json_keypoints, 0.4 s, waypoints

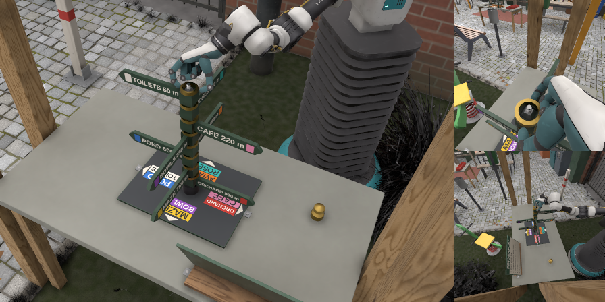R 420 -812 434, 49 -28 -83, -50 -86 -1, 35, tips 15 12 112, 16 80 112, 6 45 63, -10 43 56, -22 41 52. Base. Camera 1325 -972 1187, -65 20 -73, 24 97 4
{"arm": {"points": [361.8, -779.4, 533.6, 434.3, -788.7, 434.5, 406.5, -836.3, 434.0], "thumb": [15.5, 12.2, 111.6], "index": [16.4, 79.8, 111.7], "middle": [6.2, 44.8, 63.3], "ring": [-10.3, 42.6, 56.5], "little": [-21.9, 41.3, 51.5]}, "base": [0.0, 0.0, 0.000]}

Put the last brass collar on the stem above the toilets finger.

{"arm": {"points": [361.3, -780.1, 533.6, 434.8, -787.1, 434.4, 404.7, -838.6, 433.7], "thumb": [15.0, 10.0, 114.5], "index": [14.4, 86.1, 117.7], "middle": [6.2, 43.1, 74.0], "ring": [-10.3, 40.6, 63.5], "little": [-21.9, 40.1, 57.6]}}
